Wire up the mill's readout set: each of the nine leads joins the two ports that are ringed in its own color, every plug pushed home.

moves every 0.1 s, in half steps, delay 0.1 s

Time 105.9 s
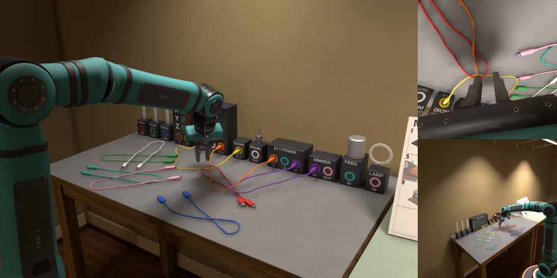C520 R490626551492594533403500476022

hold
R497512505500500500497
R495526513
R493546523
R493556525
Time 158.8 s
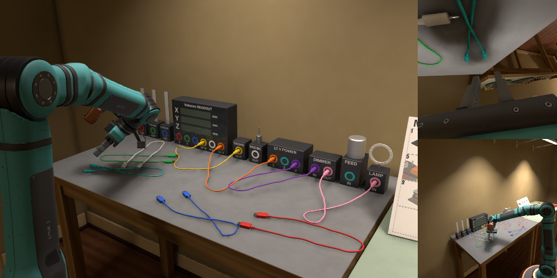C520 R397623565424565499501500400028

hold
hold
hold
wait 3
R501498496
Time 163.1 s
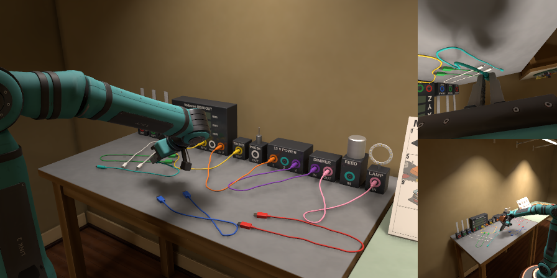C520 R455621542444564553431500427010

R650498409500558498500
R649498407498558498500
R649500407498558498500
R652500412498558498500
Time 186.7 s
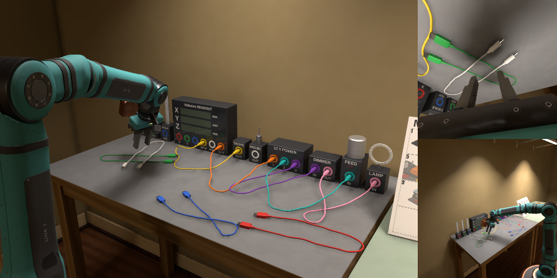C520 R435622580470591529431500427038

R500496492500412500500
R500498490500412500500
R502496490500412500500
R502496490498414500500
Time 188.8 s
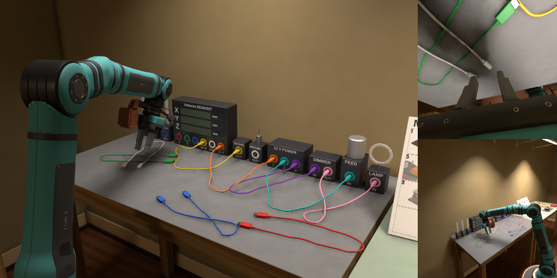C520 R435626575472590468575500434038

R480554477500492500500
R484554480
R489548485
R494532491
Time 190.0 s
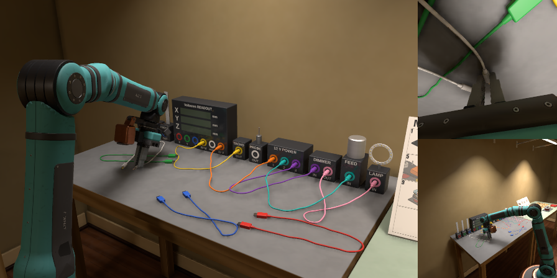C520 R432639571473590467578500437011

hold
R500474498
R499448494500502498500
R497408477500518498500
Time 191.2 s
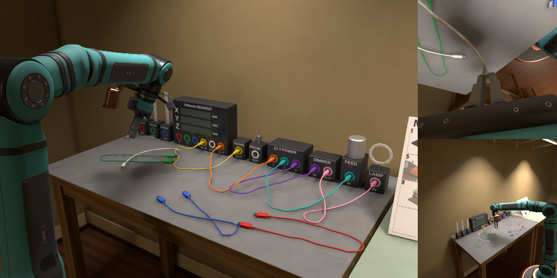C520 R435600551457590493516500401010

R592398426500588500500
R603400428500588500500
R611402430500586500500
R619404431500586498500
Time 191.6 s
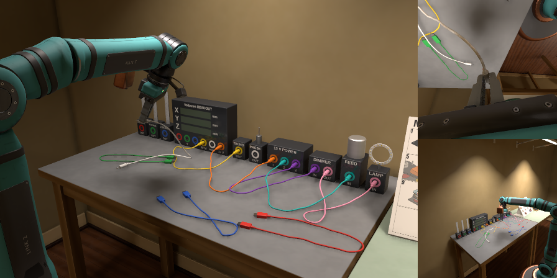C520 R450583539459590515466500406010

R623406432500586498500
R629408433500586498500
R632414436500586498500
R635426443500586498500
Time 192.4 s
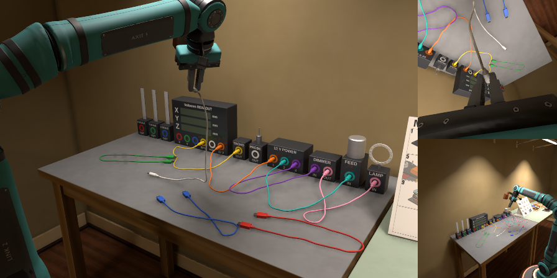C520 R490558520487590542404499472010

R623552526500584498500
R606588551500572498500
R585614571500560498500
R560630584498544498500
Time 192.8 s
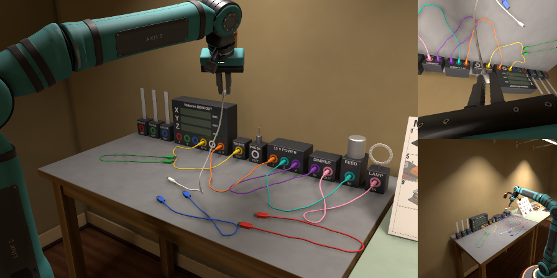C520 R513566524509590543403499524010

R544638591499534496500
R531640593501526496500
R525642593500522498500
R523642593500522498500
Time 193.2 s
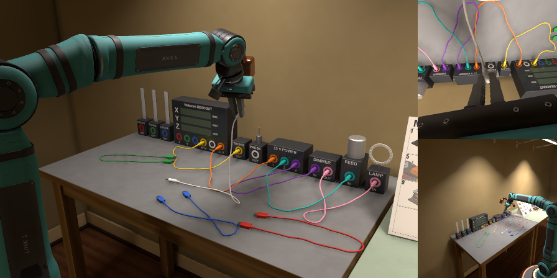C520 R521589538519590540410500544010

R523642595500520500500
R525640595500520498500
R525636591500518500500
R527624585500516498500
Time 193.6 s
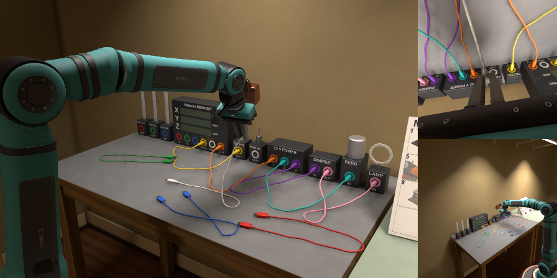C520 R525612554524590537416500555010

R527606573500512500500
R525578556
R522552540
R513526523
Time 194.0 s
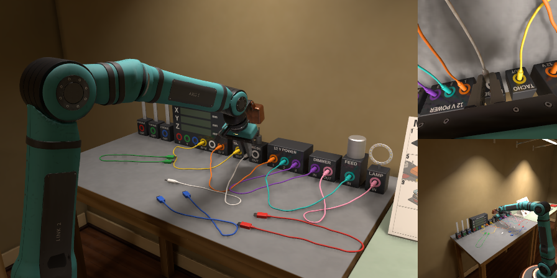C520 R530629566526590535420500560010

R506510509
hold
hold
hold
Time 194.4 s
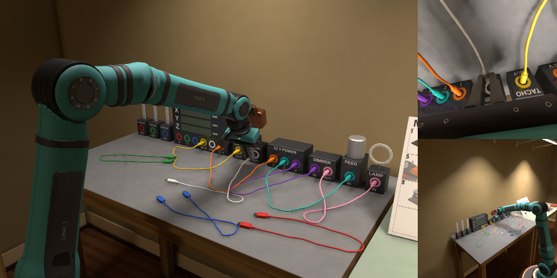C520 R532632568526590535420500560010

R502496502
R505494505502500498500
R506494509
R506494509
R506496509
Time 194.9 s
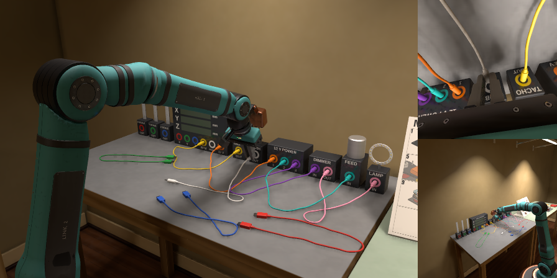C520 R533632569527589536420500560010

R508496510
R508496510
R508496510
R508496510
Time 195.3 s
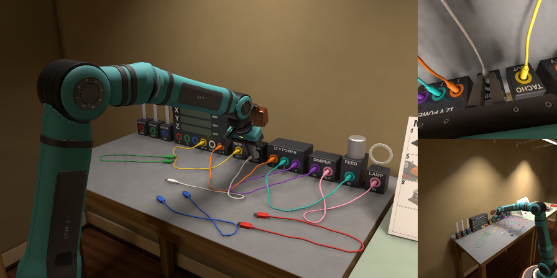C520 R534632571526590535420500560010

R510498512
R510498512
R510498512
R511498515
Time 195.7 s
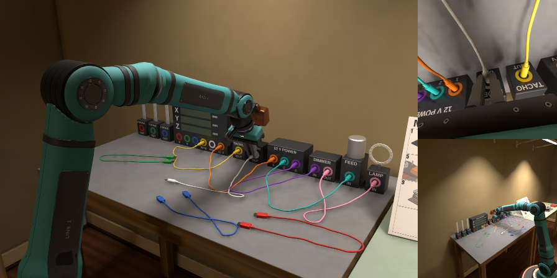C520 R535631572526590535420500560010

R513498517
hold
hold
R508498510
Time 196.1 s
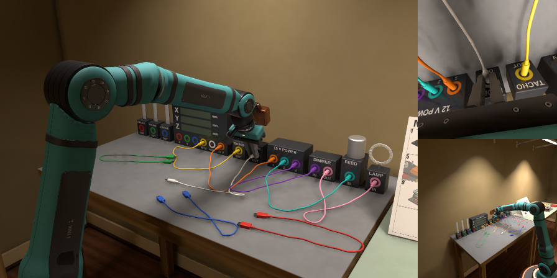C520 R535631573525591534420500560010

hold
hold
R503498503
R500498498505500497511
R499498496
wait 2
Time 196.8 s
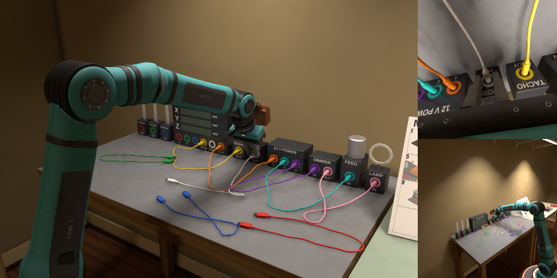C520 R536632573526590535420500560021

hold
hold
hold
R491480486
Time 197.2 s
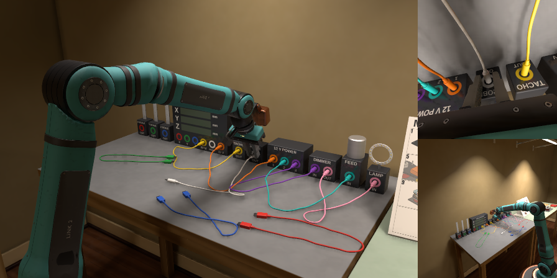C520 R535632573526590536420500560021

R478462471500498498500
R451448453505482497500
R428446444509462494507
R412458442516442493500
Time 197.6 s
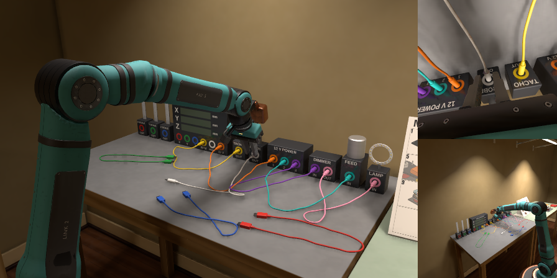C520 R531626568526589538417500556025

R405470445520430492500
R405484449522422494500
R404490451523420497500
R404492453523420499500
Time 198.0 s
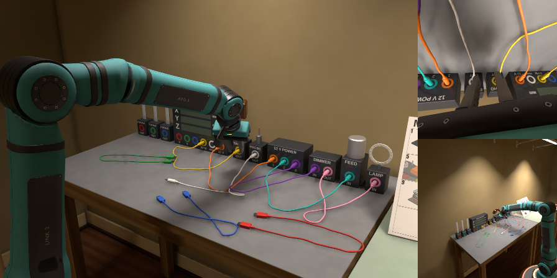C520 R515622560511583554402500520028

R404492453524420501500
R404494451523418505500
R404494451523418509500
R405494449522418511500
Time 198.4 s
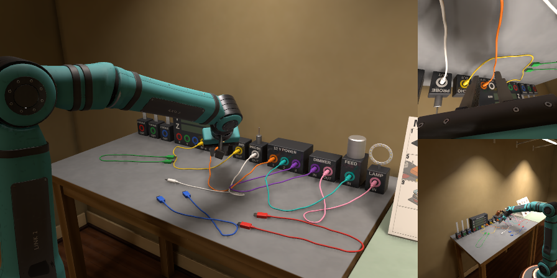C520 R501621553487576563402501480028

R405494449520418512500
R407494447519418516500
R409496448517418518500
R414498453512426519500
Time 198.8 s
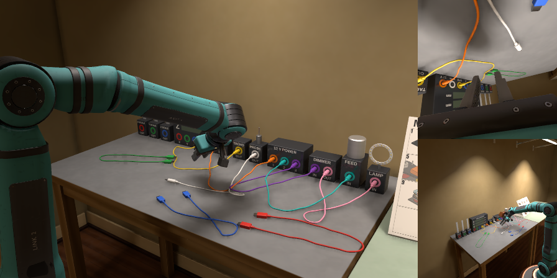C520 R484620544451566557425501434028

R425502459511436517500
R442514473505454513500
R462526486502472509500
R478524495
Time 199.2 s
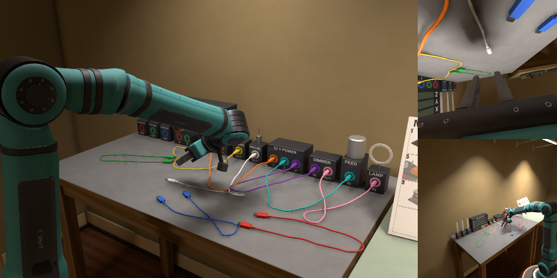C520 R472622538429558540451501413028

hold
hold
hold
hold
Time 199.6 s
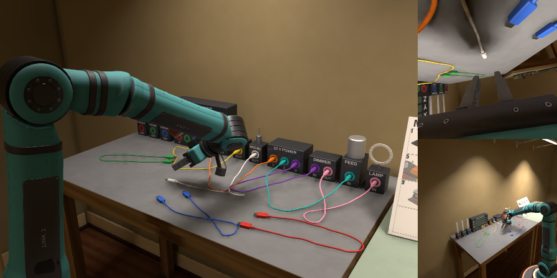C520 R470624538427557537454500411028

hold
hold
R500498500
hold
hold
R498498500
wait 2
R491512502
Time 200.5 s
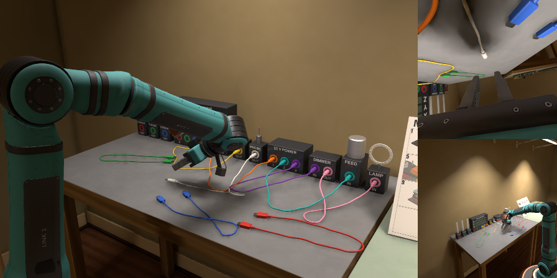C520 R470624538427557537454500411028

R485528505
R478546508
R478556510500502500500
R480556508
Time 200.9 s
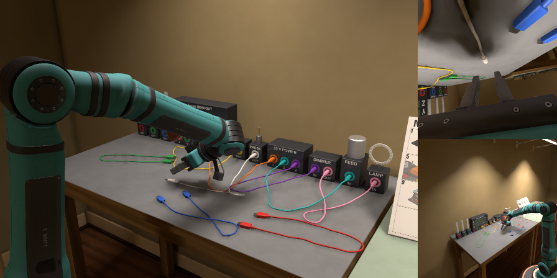C520 R467631540427557537454500411028

R487546505
R492532500
R496518499
hold
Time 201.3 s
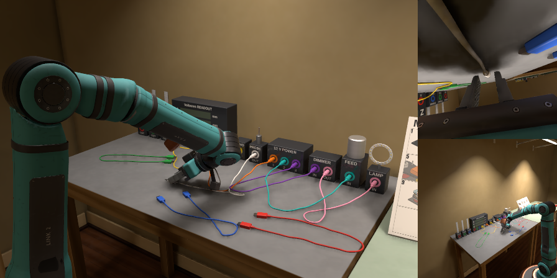C520 R466637540427557538454500411028

hold
hold
R498498500500500500472
hold
hold
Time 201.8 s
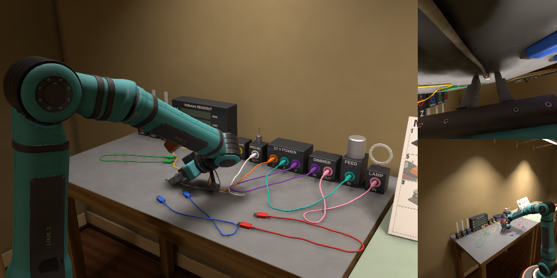C520 R466638541427557538454500411014

R500498498
hold
hold
R498474498
R500448502498502498500
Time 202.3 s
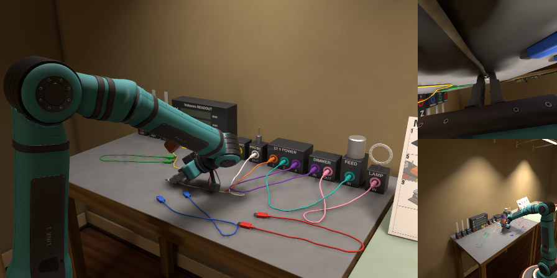C520 R466638541427557538454500411011

R506424520494518489500
R514418540488538479500
R522432562483560474500
R529450576479572473500
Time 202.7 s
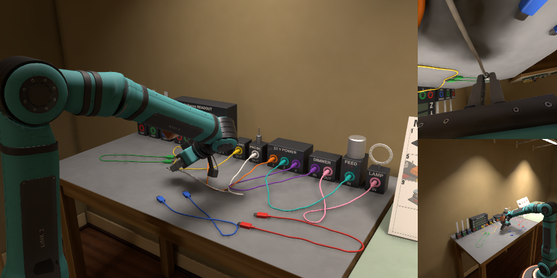C520 R468626546439566545440499420011

R535468585482582480500
R538480588485586485500
R540486590491588492500
R540490588495590495500
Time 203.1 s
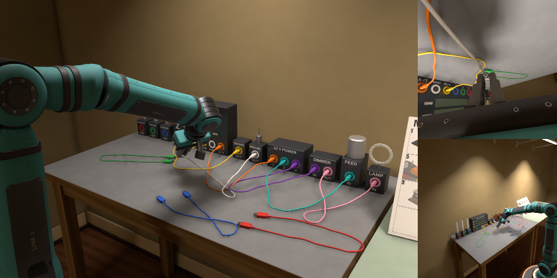C520 R474622560471576558410499456011

R542494589500590498500
R541498586505590497500
R540500582511584496500
R535504575515578495500
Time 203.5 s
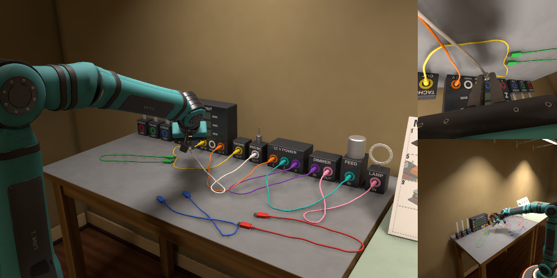C520 R481622575503576565400500505011

R529504564520566494500
R524504550520554494500
R518504539520544492500
R516504532520536492500
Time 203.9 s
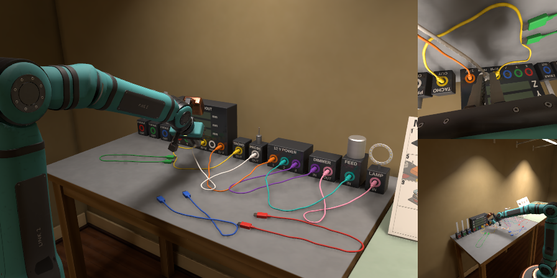C520 R485623583526570567407500536011

R513506527518528492500
R509506524514524493500
R510508521511520494500
R510506521509518494500
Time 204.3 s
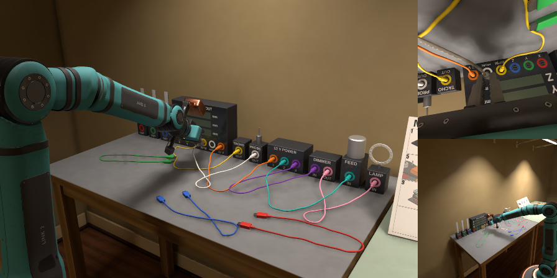C520 R488624589541561567415500552011

R511510523509516494500
R516518528509514494500
R522526533507510495500
R524530532505506497500
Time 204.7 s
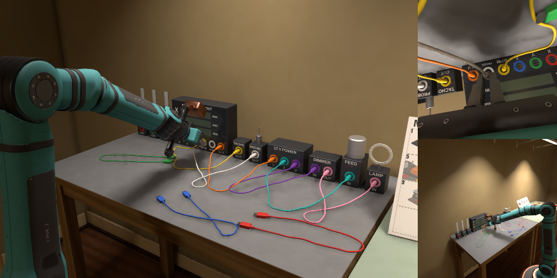C520 R490628593549557566419500559011

R521526527
R513516515
hold
hold
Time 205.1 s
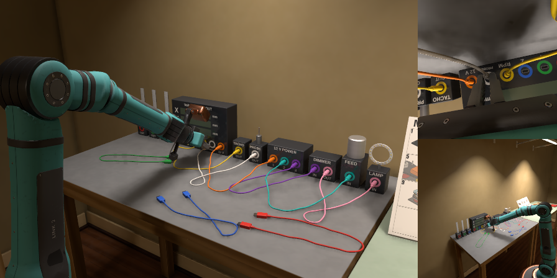C520 R493631597550556566420500560011

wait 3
R500498498502500500500
R502496498504500499500
R504494501505500497500
R503494503
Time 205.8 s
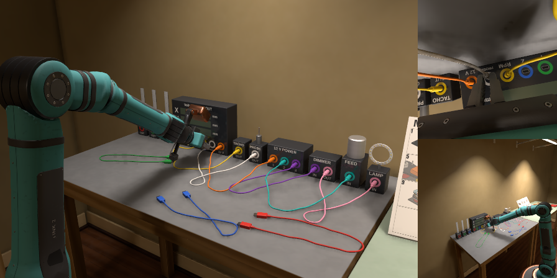C520 R493631597550555567420500560011

R505494507
R507496508
R507496508
R507496508
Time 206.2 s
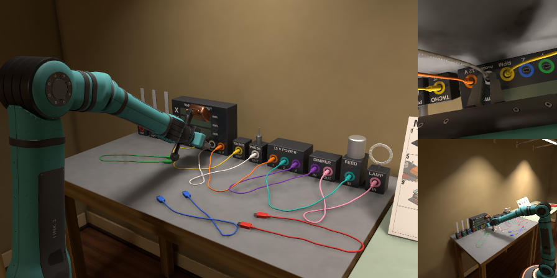C520 R494631598551554567420500560011

R508496510
R508496510
R510496512
R510496512
